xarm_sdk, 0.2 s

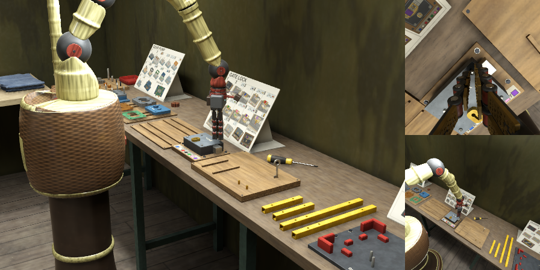R 590 -20 85, 0 0 -100, -48 -88 0, 7. Base. Camera -19 -1983 801, 25 91 -33, 96 -27 -1
arm.set_servo_cartesian([589.9, -19.7, 85.3, -179.9, 0.2, -28.4])
arm.set_gripper_position(46)
base.move(0.0, 0.0, 0.0)

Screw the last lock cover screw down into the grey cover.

arm.set_servo_cartesian([590.1, -18.8, 84.2, -180.0, 0.2, -28.4])
arm.set_gripper_position(0)
base.move(0.1, -0.1, 0.0)
